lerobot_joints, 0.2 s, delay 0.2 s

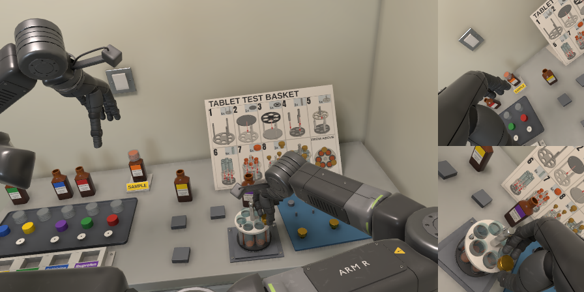R joints 103 76 -108 114 73 -49 28, 463 -333 108, 0 0 -100, 96 27 0, 24, tips 15 27 124, 24 66 125, 6 66 125, -10 40 64, -21 38 57. L joints 113 12 -64 92 74 -112 74, 438 -12 407, 0 0 -100, -100 0 0, 96, tips 15 12 123, 21 -106 124, 4 -106 125, -13 -107 122, -28 -104 102. Torso joints 304. Base. Camera -198 -300 721, 85 8 -51, 2 -99 -11
{"right_j1.pos": 102.7, "right_j2.pos": 76.5, "right_j3.pos": -107.8, "right_j4.pos": 113.6, "right_j5.pos": 72.7, "right_j6.pos": -48.6, "right_j7.pos": 28.1, "right_grip.pos": 25, "right_thumb_x.pos": 14.8, "right_thumb_y.pos": 27.3, "right_thumb_z.pos": 124.5, "right_index_x.pos": 24.1, "right_index_y.pos": 66.1, "right_index_z.pos": 125.3, "right_middle_x.pos": 6.4, "right_middle_y.pos": 65.9, "right_middle_z.pos": 125.0, "right_ring_x.pos": -9.9, "right_ring_y.pos": 39.9, "right_ring_z.pos": 63.8, "right_little_x.pos": -21.1, "right_little_y.pos": 38.2, "right_little_z.pos": 56.6, "left_j1.pos": 112.5, "left_j2.pos": 11.6, "left_j3.pos": -64.0, "left_j4.pos": 92.3, "left_j5.pos": 73.6, "left_j6.pos": -112.2, "left_j7.pos": 74.0, "left_grip.pos": 100, "left_thumb_x.pos": 15.1, "left_thumb_y.pos": 12.0, "left_thumb_z.pos": 123.1, "left_index_x.pos": 21.1, "left_index_y.pos": -105.6, "left_index_z.pos": 124.2, "left_middle_x.pos": 4.0, "left_middle_y.pos": -106.2, "left_middle_z.pos": 125.3, "left_ring_x.pos": -12.5, "left_ring_y.pos": -106.9, "left_ring_z.pos": 121.5, "left_little_x.pos": -28.1, "left_little_y.pos": -104.4, "left_little_z.pos": 102.2, "t1.pos": 303.6, "forward.pos": 0.0, "left.pos": 0.0, "turn_left.pos": 0.0}

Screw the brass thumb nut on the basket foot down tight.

{"right_j1.pos": 102.5, "right_j2.pos": 76.2, "right_j3.pos": -107.6, "right_j4.pos": 114.7, "right_j5.pos": 69.3, "right_j6.pos": -50.2, "right_j7.pos": 34.2, "right_grip.pos": 4, "right_thumb_x.pos": 15.3, "right_thumb_y.pos": 33.8, "right_thumb_z.pos": 123.5, "right_index_x.pos": 23.6, "right_index_y.pos": 62.1, "right_index_z.pos": 124.8, "right_middle_x.pos": 6.4, "right_middle_y.pos": 62.9, "right_middle_z.pos": 124.5, "right_ring_x.pos": -9.9, "right_ring_y.pos": 41.0, "right_ring_z.pos": 65.5, "right_little_x.pos": -21.2, "right_little_y.pos": 39.3, "right_little_z.pos": 59.3, "left_j1.pos": 112.5, "left_j2.pos": 11.6, "left_j3.pos": -64.0, "left_j4.pos": 92.3, "left_j5.pos": 73.6, "left_j6.pos": -112.2, "left_j7.pos": 74.0, "left_grip.pos": 100, "left_thumb_x.pos": 15.1, "left_thumb_y.pos": 12.0, "left_thumb_z.pos": 123.1, "left_index_x.pos": 21.1, "left_index_y.pos": -105.6, "left_index_z.pos": 124.2, "left_middle_x.pos": 4.0, "left_middle_y.pos": -106.2, "left_middle_z.pos": 125.3, "left_ring_x.pos": -12.5, "left_ring_y.pos": -106.9, "left_ring_z.pos": 121.5, "left_little_x.pos": -28.1, "left_little_y.pos": -104.4, "left_little_z.pos": 102.2, "t1.pos": 303.6, "forward.pos": 0.0, "left.pos": 0.0, "turn_left.pos": 0.0}
